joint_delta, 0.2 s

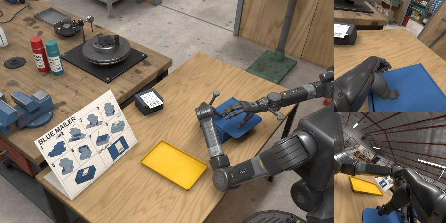R joints 66 30 -87 108 -19 1 84, 397 136 958, 15 75 -64, 13 63 77, 96, tips 15 -12 123, 21 106 124, 4 106 125, -12 107 122, -27 101 104. L joints 31 19 -13 95 49 -73 43, 554 112 883, -6 -74 -67, -98 -8 17, 71, tips 15 -2 124, 21 -89 126, 4 -89 125, -13 -90 122, -27 -92 108. Torso joints 281. Base. Camera -438 1005 2093, 63 -39 -68, -52 -85 0

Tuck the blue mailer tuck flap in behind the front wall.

R500501500503500496499500t500500500i500500500m500500500r500499500l499503498 L499500501500501502497498t496498500i500501500m500500500l500500500 B500500500
